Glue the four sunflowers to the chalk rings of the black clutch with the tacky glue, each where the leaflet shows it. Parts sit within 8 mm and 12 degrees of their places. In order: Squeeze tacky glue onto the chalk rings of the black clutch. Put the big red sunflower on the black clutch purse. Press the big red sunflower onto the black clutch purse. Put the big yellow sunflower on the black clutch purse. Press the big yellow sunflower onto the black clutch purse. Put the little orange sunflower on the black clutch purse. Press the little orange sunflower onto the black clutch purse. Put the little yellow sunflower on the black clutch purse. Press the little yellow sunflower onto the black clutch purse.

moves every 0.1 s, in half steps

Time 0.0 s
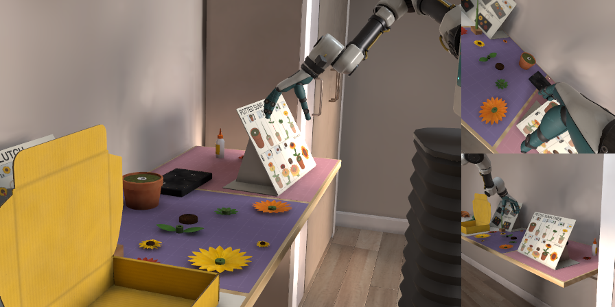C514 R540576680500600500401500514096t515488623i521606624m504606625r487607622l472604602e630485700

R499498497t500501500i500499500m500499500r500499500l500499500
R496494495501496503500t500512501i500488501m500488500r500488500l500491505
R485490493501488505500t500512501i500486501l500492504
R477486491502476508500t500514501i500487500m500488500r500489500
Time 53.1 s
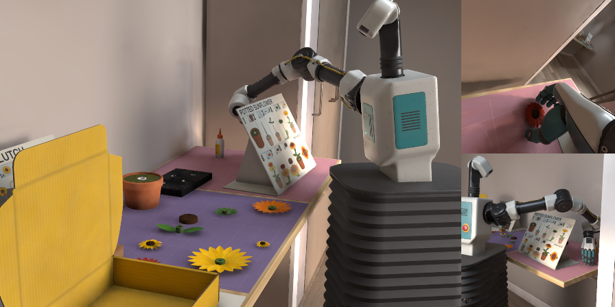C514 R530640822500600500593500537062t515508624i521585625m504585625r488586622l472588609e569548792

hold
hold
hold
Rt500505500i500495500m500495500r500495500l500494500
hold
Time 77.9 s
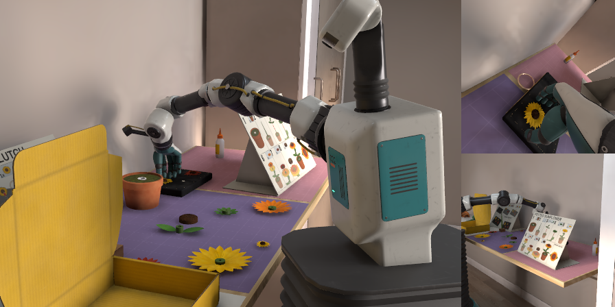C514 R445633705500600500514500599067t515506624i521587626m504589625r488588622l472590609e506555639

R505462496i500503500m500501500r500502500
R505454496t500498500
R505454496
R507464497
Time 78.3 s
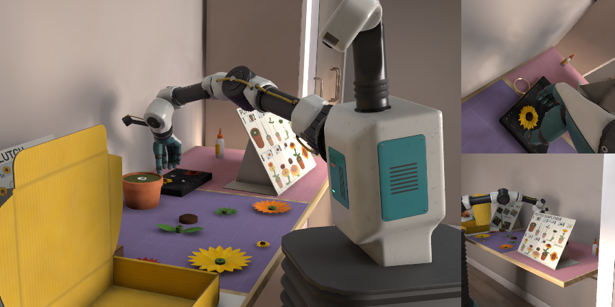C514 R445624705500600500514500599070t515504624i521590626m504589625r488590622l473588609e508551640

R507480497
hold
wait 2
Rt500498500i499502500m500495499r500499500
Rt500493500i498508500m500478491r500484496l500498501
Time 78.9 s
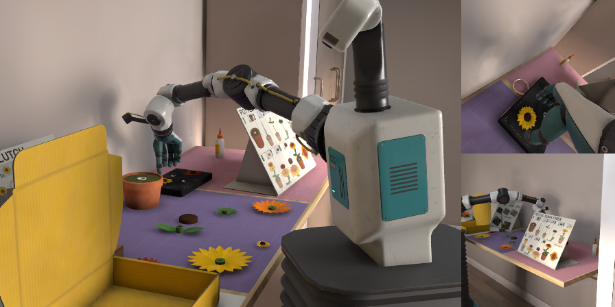C514 R445623705500600500514500599070t515504624i521590626m504588625r488590622l473588609e508550640

Rt500488500i496513499m501459470r501459479l504469498
Rt500486499i495512498m502463456r502454456l506450477
Rm501480462r502472453l505460456
Ri498503499r501492472l501484457
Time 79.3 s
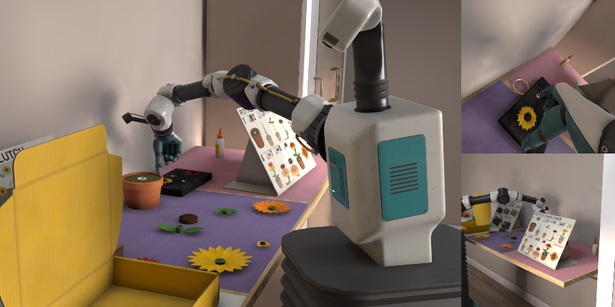C514 R445623705500600500514500599070t515490623i515604624m505544581r489540579l479538585e508550640

Rl500501475
Rr500500498l500501494
R502492492t500510501i500494502r500500496l500501497
R497482477497494498500t500516501i500488502
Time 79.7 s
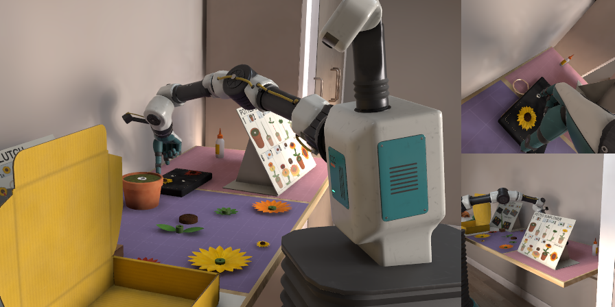C514 R445623705500600500514500599068t515491624i515604624m506543575r490540569l478539562e508550640

R491468457492486498500t500515497i500489501
R486450435490478496500t500511492i500489496l501500499
R482434421491474495500t501512483i500490490
R485422418494470494500t501509486i501487483
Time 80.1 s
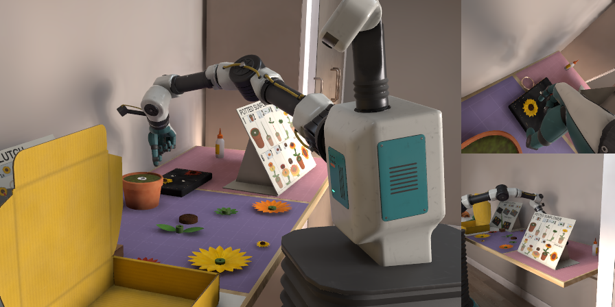C514 R442615693503600495500505600039t516511616i515586621m506543575r490540567l479539560e513543641

R487416422496468495500i501490487
R487416426499466497500t499503497i500497493
R482426433503466499500t499501499i499501500
R469452436504464500500t500503500i500499500m501500498r500501498l500500498
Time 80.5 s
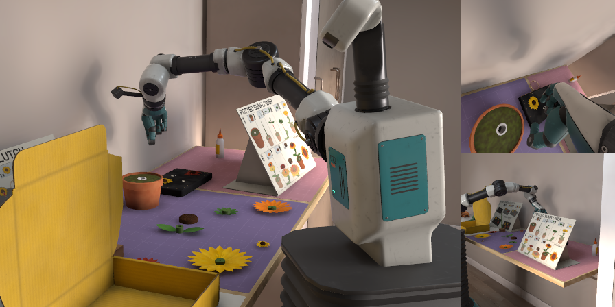C514 R438599678506600496477505597029t516517607i516578608m506543575r490540566l479539560e520534642

R454480437503462502500t500501500i500499500m501500499r500500499l500500499
R444506435503462502500t500502500i500498499m500500498r500500498l500500499
R441516431503462502500t501500500i500499499m500500501r500500501l500500501
R442522427502462504500t500502499m500501500r500501500
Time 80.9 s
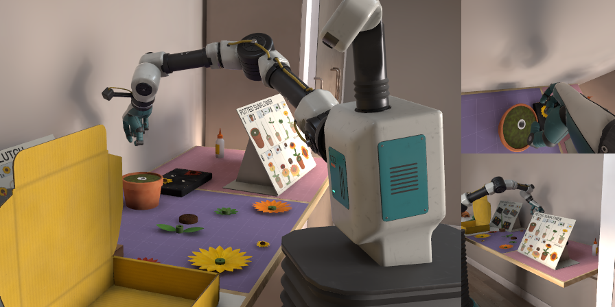C514 R427598665506600501451502587027t516518607i516577608m506543573r490540565l478539559e515529636

R443526421501462505500t500499500m500500501r500500501
R446534416500462504500
R448540412501462503500
R454544411499462502500
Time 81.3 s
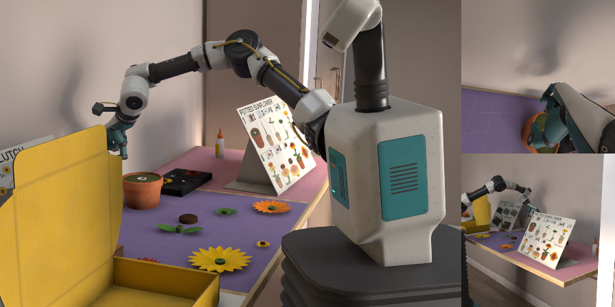C514 R416606648504600504429500571027t516518607i516576608m506543574r490540566l478539559e506527629

R459546409498464503500
R466548409498466503500
R471552410496468502500
R475554407495468504500
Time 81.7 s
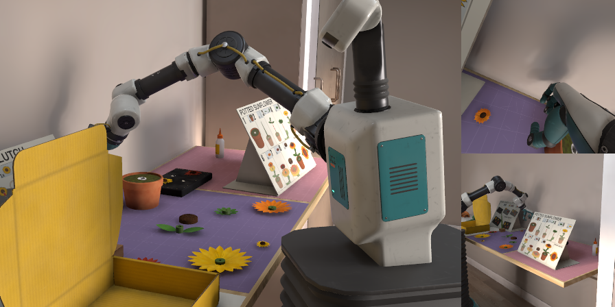C514 R408616629502600503414500551027t516518607i516576608m506543574r490540566l478539559e498528621

R480556410495470504500
R488550420495476504500
R493540435495480501500
R498528454496486502500
